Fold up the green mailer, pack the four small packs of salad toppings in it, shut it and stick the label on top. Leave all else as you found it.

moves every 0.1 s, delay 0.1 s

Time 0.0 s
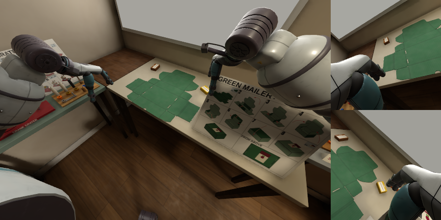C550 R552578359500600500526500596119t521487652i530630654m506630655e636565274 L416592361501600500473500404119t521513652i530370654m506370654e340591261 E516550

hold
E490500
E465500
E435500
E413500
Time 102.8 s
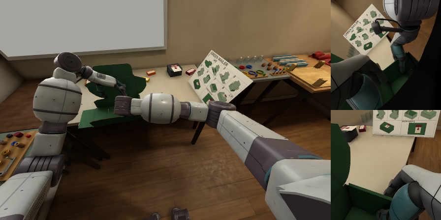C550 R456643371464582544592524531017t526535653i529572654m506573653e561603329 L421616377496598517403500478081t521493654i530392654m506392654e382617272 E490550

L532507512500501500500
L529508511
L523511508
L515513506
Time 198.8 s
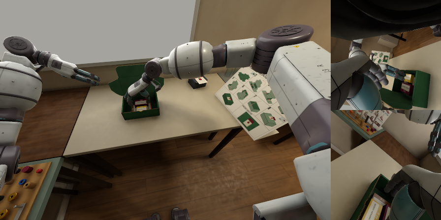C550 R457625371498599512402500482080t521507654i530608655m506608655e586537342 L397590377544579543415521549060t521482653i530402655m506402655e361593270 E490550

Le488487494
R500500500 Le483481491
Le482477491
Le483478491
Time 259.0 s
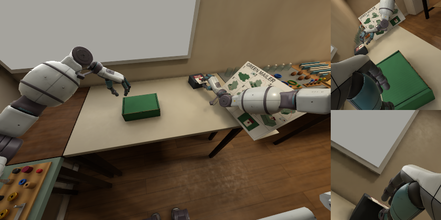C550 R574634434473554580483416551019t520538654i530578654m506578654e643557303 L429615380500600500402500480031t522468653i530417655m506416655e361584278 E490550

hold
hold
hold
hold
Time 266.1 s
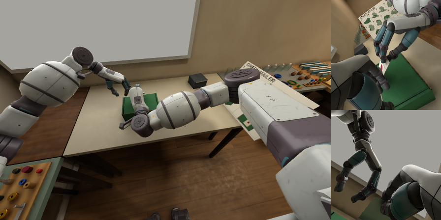C550 R455611373483555582489416554000t522552652i530567654m506567654e575571341 L430615380500600500402500480031t522468653i530417655m506416655e361584279 E490550

R501519495e496511497 L534509510
R502519492500500500500e497512497 L540511512501501500500
R503518490e498511497 L540510512
R502517489 L535513509
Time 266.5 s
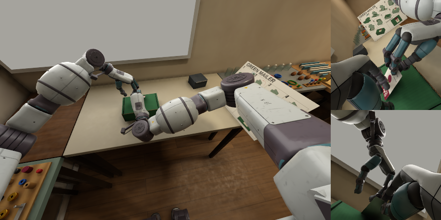C550 R456619371484554582490416553000t522552652i530567654m506567654e573576340 L443619384500600500402500480031t522468653i530417655m506416655e368587285 E490550

R502514489 L528514507
R501509492 L517517503
L508517499
L502516497
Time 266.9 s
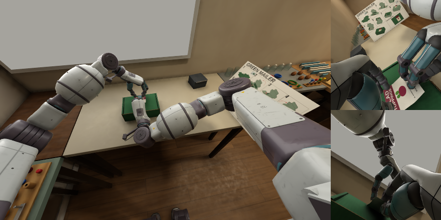C550 R456625367484554582490416553000t522552652i530567654m506567654e573580338 L455625387500600500402500481031t522468653i530417655m506416655e375590290 E490550

L501515497500500500500
R500501500 L500509499
L500507499
hold
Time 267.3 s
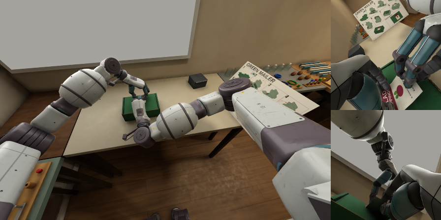C550 R456625367484554582490416553000t522551652i530567654m506567654e573580338 L456629387500600500402500480031t522468653i530418655m506417654e376592289 E490550

Lt500499500i501499500
hold
Li501498500
Lt500498500
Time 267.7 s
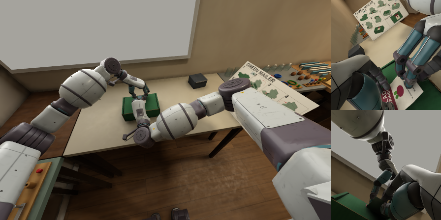C550 R456625367484554582490416553000t522551652i530567654m506567654e573580338 L456629387500600501402500480031t521468653i530417655m506417654e376592289 E490550

R501499501
Rt501512496i499490496 Li500499500m501499500
hold
Li499499500
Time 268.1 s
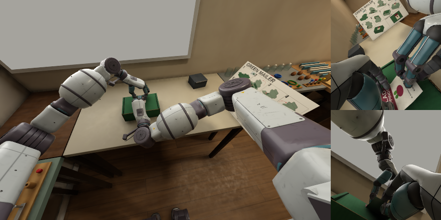C550 R457625367484554582490416553000t522551652i530567654m506567654e573580338 L456629387500600501402500480031t521467653i530416654m506417654e376592289 E490550

hold
hold
L500508500
Lt501499501i500500501m499500501
hold
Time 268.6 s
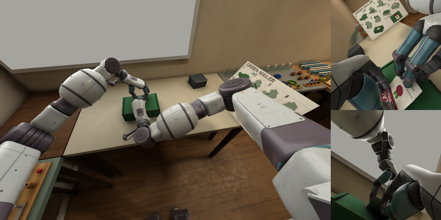C550 R457625367484554582490416553000t522551652i530567654m506567654e573580339 L456629386500600500402500481031t521467653i530416654m506417654e376592289 E490550

hold
L499509500
hold
Lt501499500
Li500500499
Rt500506498i499495498m500496498 Lt501499499m500499500
Rt501500500i500499500m500499500
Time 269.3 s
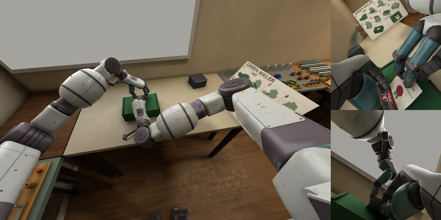C550 R457625367484554582490416553000t522551652i530567654m506567654e573580339 L456629387500600500402500481030t521467654i530417654m506417655e376592289 E490550

Rt500499500i500501500m500501500
hold
Rt500499500i500501500m500502500 Li500500501
Ri500502500 Lt501497499
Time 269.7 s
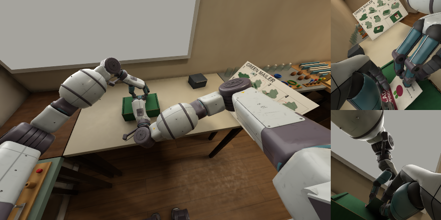C550 R457625367484554582490416553000t522549653i530568654m506568654e573580339 L456629387500600501402500481030t521467653i530417654m506417654e376592289 E490550

Rt499495500i500505500m500504500 L500509500t501494499i500502500m500501500
Ri500503500 Lt501491499i500504499m500502500
Rt499496499 L499509500t500494499i500502499
Rt499498499 Lt500496500
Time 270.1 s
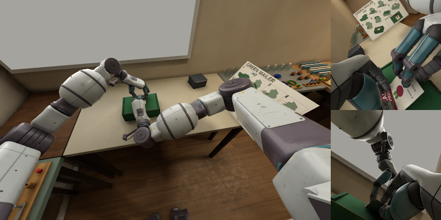C550 R457625367484554582490416553007t522545653i530572654m506572654e573580339 L456629387500600500402500480025t522464652i530420654m506418654e376593289 E490550

Lt500499500i500499500
Lt500500501i500498501m500499500
Lt500501500
Rt499501500
R500500501496500499500t499502500 Lt500502500
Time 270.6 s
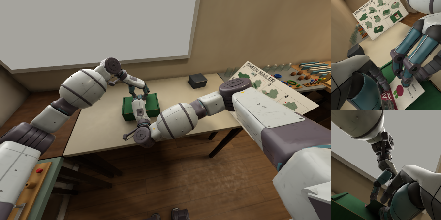C550 R457625367484554582490416553009t522543652i530572654m506572654e573580339 L456629387499600500402500480025t522464653i530420654m506418654e376592289 E490550

R500500503488500498500e506491502 Li500498501m500499501
R499500506482500496500t500502500
R499500507479500496500 Lt500502501
R499500507478500496500e510486502
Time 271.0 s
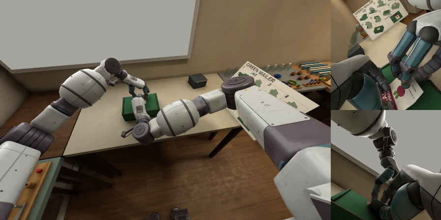C550 R456625368486566574487425565007t522545652i530572654m506572654e575577339 L456629387500600500402500480025t522465652i530420654m506418654e376593289 E490550

R499500507477500496500e508483503
R499500503481500496500e506486503 L499510500i500497500
R501501495487499497500
R503501488493500499500
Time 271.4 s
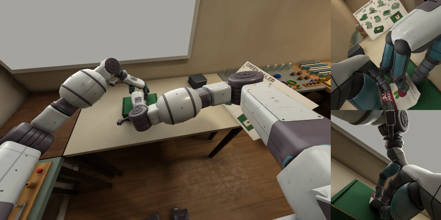C550 R456626369490586550484449584006t522546652i530572654m506572654e578572340 L456630387500600500402500480025t522464653i530420654m506418654e376593289 E490550

R503500485
R505500477t499499501e500502500
R508496467e501501500
R516491462t499497501e509500498 L498509501
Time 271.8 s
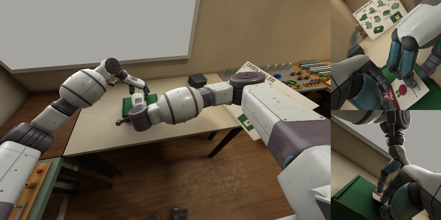C550 R458627362491589545484454587006t522548652i530573654m506575655e579572339 L456629386500600500402500481026t526464653i530418654m506418654e376592289 E490550

R528487469t500497500e522497495
R540485480t500497500i500501500m500501500e536491492 L499508501
R549484491i500502500e549485488 L499509501
R553483498t500498500e556480483
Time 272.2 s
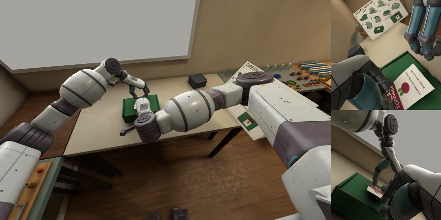C550 R469622349491589545483454587008t522544653i530572654m506573654e588571338 L456629387500600500402500480025t525463653i529418654m506418654e376593289 E490550

R554482501e559478478
R541486501e547483481
R520494501 L498510501
hold
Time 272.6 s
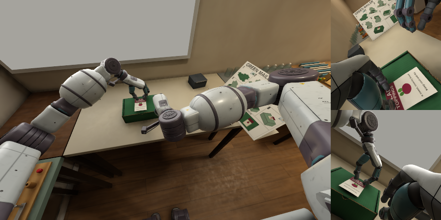C550 R490614348491589545483454587011t521542653i530574654m506574654e610563330 L456629387500600500402500480025t525464653i529419654m506418654e376593289 E490550

hold
hold
hold
hold
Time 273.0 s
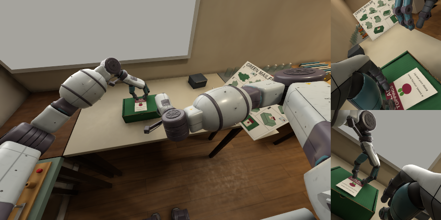C550 R491614348491589545483454587011t521542653i530574654m506574654e612562329 L456629386500600500402500480026t525463653i530418654m506418654e376593289 E490550

R499502503
R499502503
hold
hold
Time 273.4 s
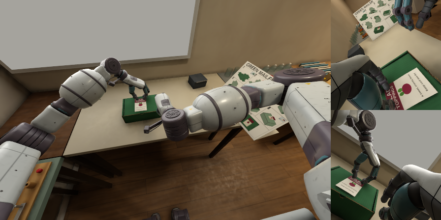C550 R491614348491589545483454587011t521542653i530574654m506574654e612562329 L456629386500600500402500480026t525464653i529418654m506418654e376593289 E490550

L499509496
L501507488
L503506481
L503505478
L504504476
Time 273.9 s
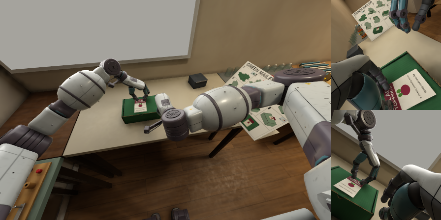C550 R491614348491589545483454587011t521542653i530574654m506574654e612562329 L457629382500600501402500480025t521463652i529418654m505417654e374593286 E490550

L504504477
L504504477
L504504478
L504504478
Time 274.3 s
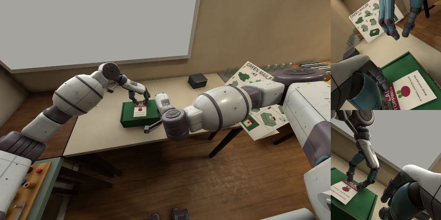C550 R491614348491589545483454587011t521542653i530574654m506574654e612562329 L458629373500600501402500480026t520464653i530418654m505417654e370595281 E490550

L504504477
L503504481
hold
hold
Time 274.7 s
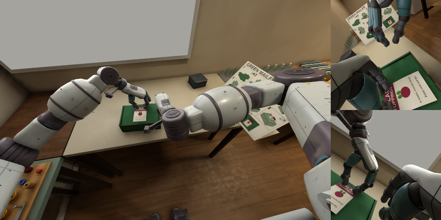C550 R491614348491589545483454587011t521542653i530574654m506574654e612562329 L460629365500600501402500480027t520465653i530418654m505417654e366596276 E490550

L500504499
hold
L500501498
L499495497
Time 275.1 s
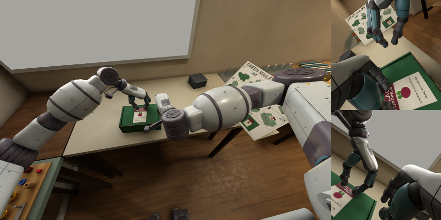C550 R491614348491589545483454587011t521542653i530574654m506574654e612562329 L460629364500600501402500481027t520465653i530418654m506417654e366596276 E490550

L498493492
L497496484t500501500
L497504483
L498511491t500501500
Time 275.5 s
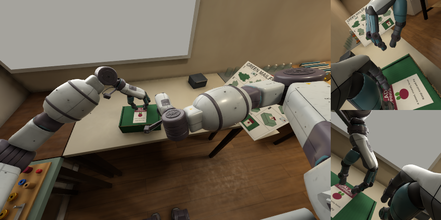C550 R491614348491589545483454587011t521542653i530574654m506574654e612562329 L460627360500600500402500481029t521466653i530418654m506417655e364596273 E490550

L500512498
hold
L500503500
L500495499
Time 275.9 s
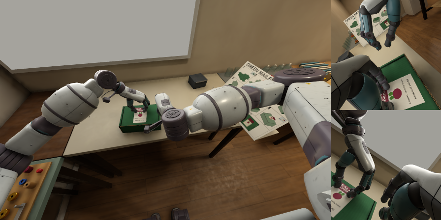C550 R491614348491589545483454587011t521542653i530574654m506574654e612562329 L459629358500600500402500481029t521467653i530418654m506418654e363597272 E490550

L501492493i500499501m500498501
L501494486m500499500
L501504484
L501511491
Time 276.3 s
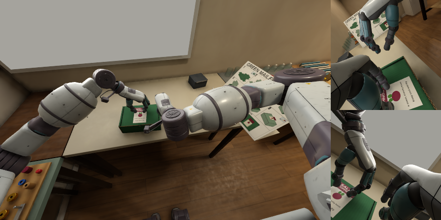C550 R491614348491589545483454587011t521542653i530574654m506574654e612562328 L460627355500600500402500481031t521467653i530417655m506416655e362596270 E490550

L501512498
L500507502
L499503501
L499495499i500499500
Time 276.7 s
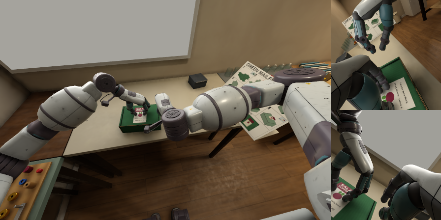C550 R491614348491589545483454587011t521542653i530574654m506574654e612562329 L460630353501600500402501481030t521467653i530417655m506417654e361598268 E490550

L500492494
L501494486e493494494
L502504485
L501511491
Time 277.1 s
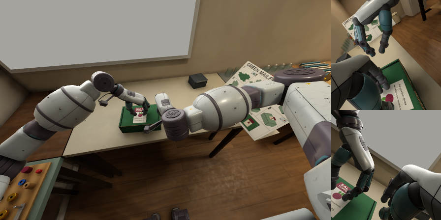C550 R491614348491589545483454587011t521542653i530574654m506574654e612562328 L460627349500600500402500481031t521467653i530416655m506417654e360596266 E490550

L500512498
L500507501
L500502500
L500494499
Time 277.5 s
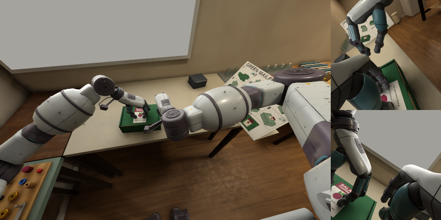C550 R491614349491589545483454587011t521542653i530574654m506574654e612562329 L460630348500600500402500481031t522468653i530417655m506417654e359597265 E490550

L500491494
L501494486
L501504484
L501512491
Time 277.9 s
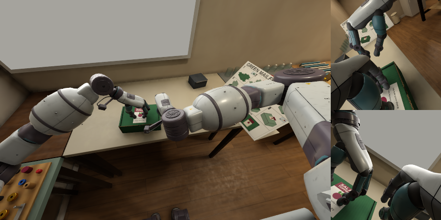C550 R491614348491589545483454587011t521542653i530574654m506574654e612562328 L461627344500600500402500481031t521467653i530416655m506417654e358596264 E490550

L500512498
L500507501
hold
hold
